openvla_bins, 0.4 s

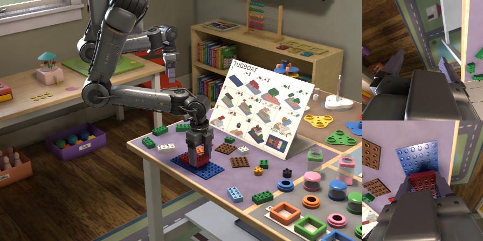R 70 140 1800, 4 90 44, -74 32 -59, 63. L -51 -205 2292, 4 90 44, 17 42 -89, 94. Base. Camera 952, -3 -90 -44

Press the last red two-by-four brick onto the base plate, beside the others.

128 130 129 128 128 129 144 128 128 128 128 128 128 255 128 128 128
